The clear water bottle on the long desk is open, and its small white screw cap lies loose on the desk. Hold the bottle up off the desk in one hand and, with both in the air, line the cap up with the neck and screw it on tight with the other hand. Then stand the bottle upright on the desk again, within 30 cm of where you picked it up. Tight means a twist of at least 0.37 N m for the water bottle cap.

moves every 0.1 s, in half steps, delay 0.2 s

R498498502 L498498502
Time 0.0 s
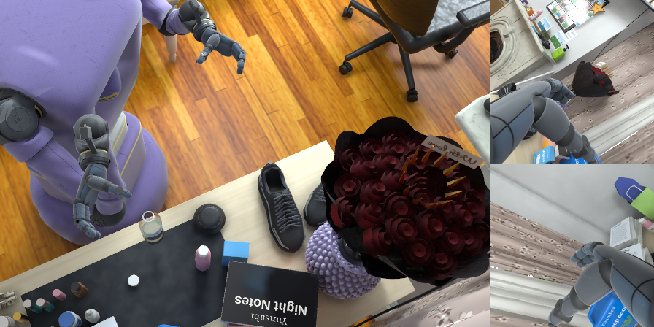C567 R453767331573483433438526426083t517489604i526592607m507592607e437840356 L507794439490482402401494511083t517511604i526408607m507408607e466863522

hold
R496496499498502500500
R494494497496504497500
R491492495494504497500e496506501
R489490494493506495500e495510503
R487486492491510495500e492510503
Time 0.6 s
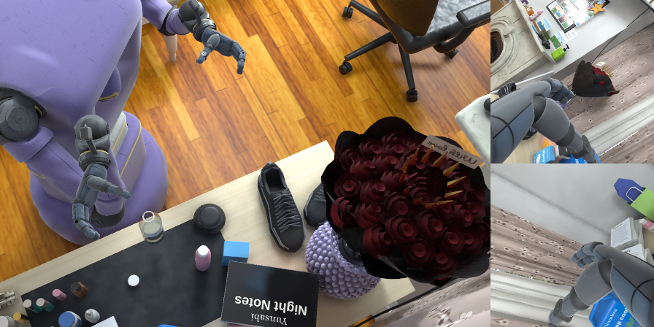C567 R452766331571481432437526427083t517489604i526592607m507592607e436841356 L507794440490482402401494511083t517511604i526408607m507408607e466863522

R485484492489512494500e488512500
R481484491485512494500e486514500
R481482491483512494500e486518500
R479478491481514493500e484518502
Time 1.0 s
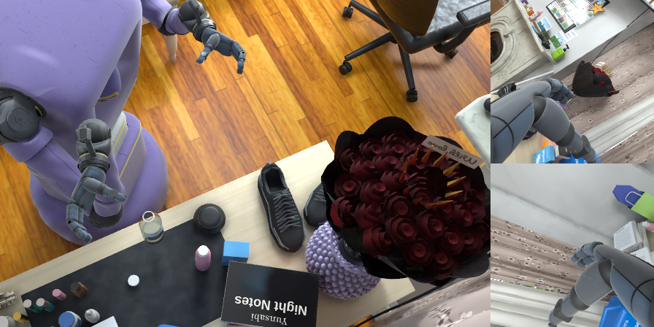C567 R449764329565473429433523429083t517489604i526592607m507592607e435843356 L507794440490482402401494511083t517511604i526408607m507408607e466863522

R477476493477516493500e482520501
R476476497475518494500e480522501
R478476499472518496500e478522501
R479472503468516497500e474522500
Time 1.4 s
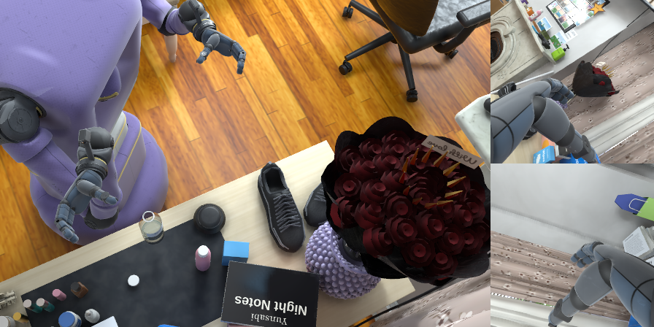C567 R445759326555459428426515434083t517489604i526592607m507592607e431846356 L507794440490482402401494511083t517511604i526408607m507408607e466863522

R483472508465516501500e472524500
R486474512463516503500e472522500
R492474517461516505500e469524502
R497476522460514509500e469522502
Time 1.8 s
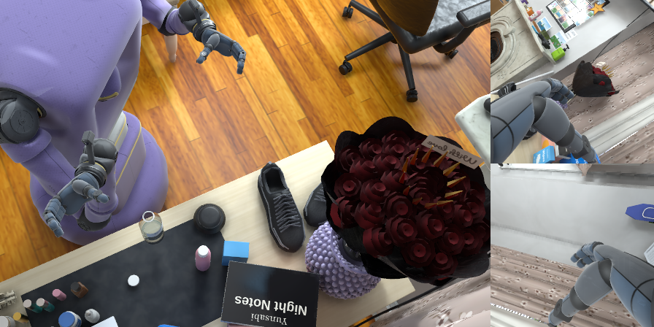C567 R441753327546441434418501442083t517489604i526592607m507592607e426851356 L507794440490482402401494511083t517511604i526408607m507408607e466863522

R506478529458512514500e465522501
R516484533457510518500e464524501
R525490534456508524500e463524503
R535498535456506528500e461522503
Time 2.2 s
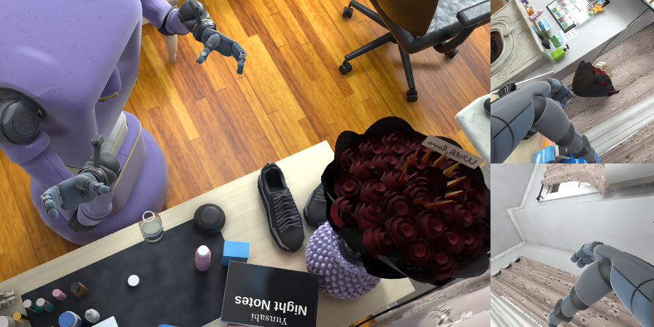C567 R441748333546427449414478454083t517489604i526592607m507592607e419856357 L507794439490482402401494511083t517511604i526408607m507408607e466863522

R545508537457504532500e459520502
R554520536458502539500e459520502
R560532533462500543500e459518502
R567544528465498548500e458516500
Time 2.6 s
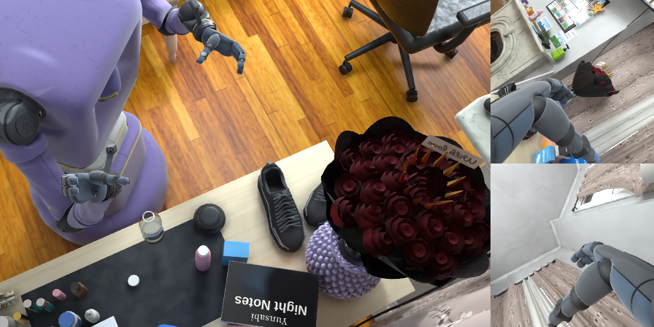C567 R451749341561426472421446470083t517489604i526592607m507592607e411860357 L507794439490482402401494511083t517511604i526408607m507408607e466863522

R570558522468496552500e458514500
R570574516472496557500e455512502
R567586510477496559500e456510500
R562598503481496562500e456508500
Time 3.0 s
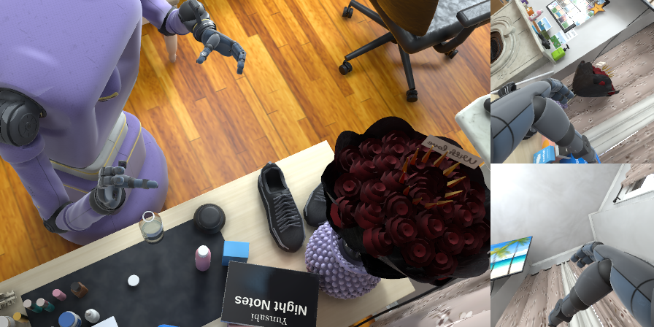C567 R467762347585449490448416487083t517489604i526592607m507592607e402864358 L507794439490482402401494511083t517511604i526408607m507408607e466863522

R555610496485496563500e458508500
R544618488491498563500e459506502
R533626480495500566500e461506503
R522632475499502566500e461504503
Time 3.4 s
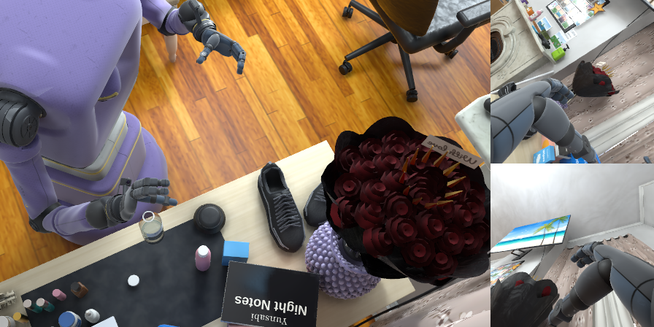C567 R481786347600491497491400499083t517489604i526592607m507592607e392866359 L507794439490482402401494511083t517511604i526408607m507408607e466863522

R508632473501504565500e463502503
R492632469505506563500e463500503
R480628467507508562500e467500503
R468622467508510560500e469500502
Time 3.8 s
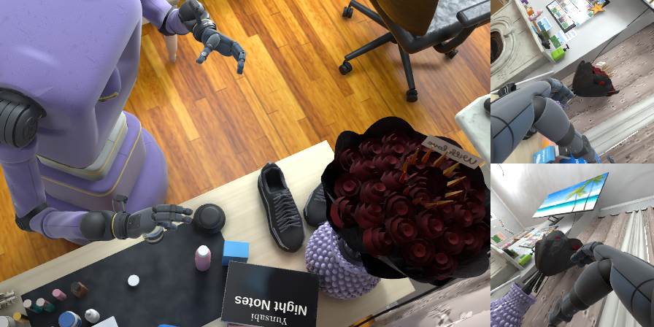C567 R485817341592540495540408499083t517489604i526592607m507592607e383867359 L507794439490482402401494511083t517511604i526408607m507408607e466863522

R460614468508510558500e469498502
R450606469511512554500e472496500
R443594472511514550500e474496500
R441586473509516548500e476496501
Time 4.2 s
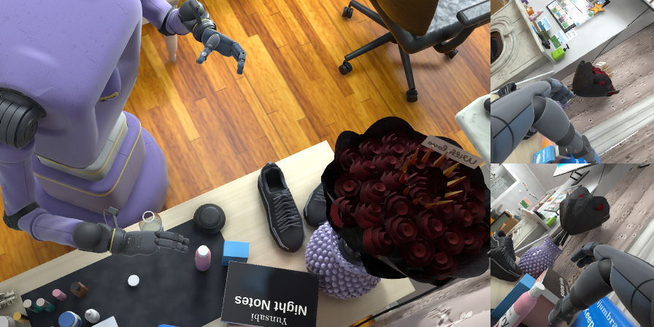C567 R477845333565576493575435490083t517489604i526592607m507592607e375867360 L507794439490482402401494511083t517511604i526408607m507408607e466863522

R441576477510516544500e480496501
R438566479511514540500e482496499
R440558481509514538500e482496499
R443546486507514533500e484496500
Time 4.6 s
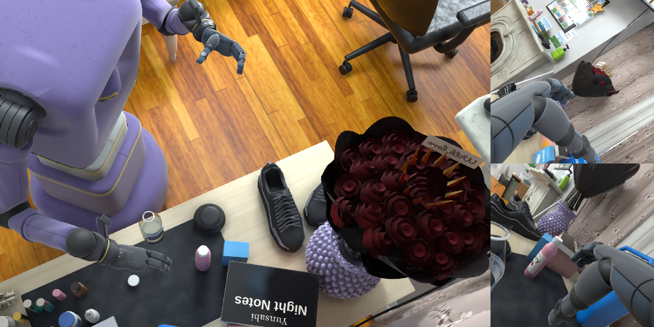C567 R463864327535594494591465476083t517489604i526592607m507592607e369867361 L507794439490482402401494511083t517511604i526408607m507408607e466863522

R449538489506512527500e486496500
R455530492505512523500e488496498
R461524492503510521500e490498499
R468516496504508515500
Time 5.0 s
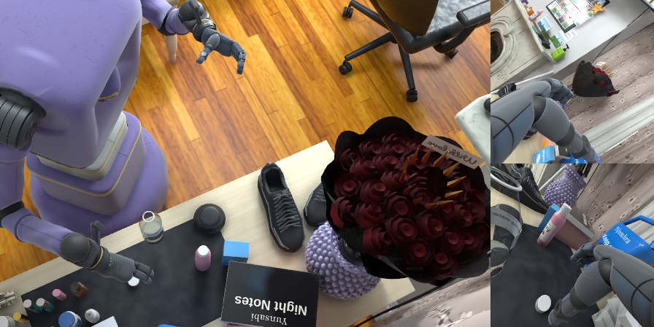C567 R451875324512599498593488466083t517489604i526592607m507592607e365866361 L507794439490482402401494511083t517511604i526408607m507408607e466863522

R478510497503506510500
R486506498501504508500 L498496502
R492502501
hold
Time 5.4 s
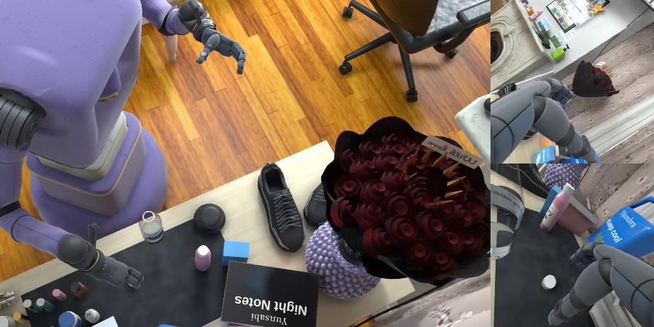C567 R445879323501600500592499460083t517489604i526592607m507592607e363865361 L507794439490482402401494511083t517511604i526408607m507408607e466863522

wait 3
R500496502
R499494504
hold
hold
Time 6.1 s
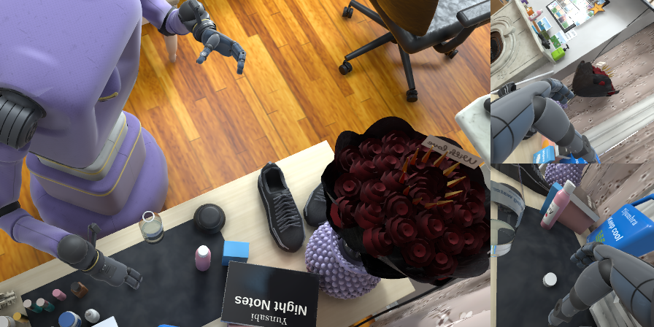C567 R444879323500600500592500460083t517489604i526592607m507592607e362865361 L507794439490482402401494511083t517511604i526408607m507408607e466863522

R500500502t500501500i500499500m500499500 Lt500499500i500501500m500501500
R506512501t500504501i500495500m500495500 Lt500496501i500505500m500505500
R514530502
R522550503t500508501i500495500m500495500 Lt500495501i500505500m500505500
R526562504t500507501i500495500m500495500 Lt500493501i500502500m500501500
